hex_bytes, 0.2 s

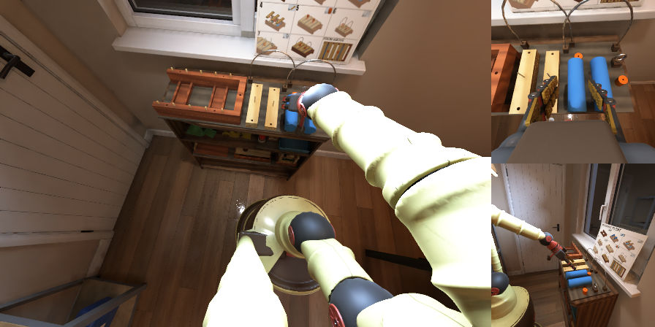R 196 516 448, 8 76 64, 99 0 -13, 68. Base. Camera 649, 0 93 36, 100 0 0

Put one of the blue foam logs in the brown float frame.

7B080285F8008008007C3800800800
